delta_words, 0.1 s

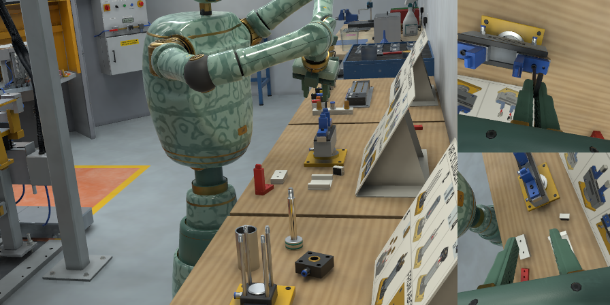R 205 352 1687, 5 79 61, 91 21 -35, 42. L 273 413 1971, 2 100 -2, 28 1 96, 4. Base. Camera 610, -2 28 96, 100 9 0

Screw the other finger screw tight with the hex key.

R right 0 tipaway 0 L down 8 tipaway 0 close 4 B500500500
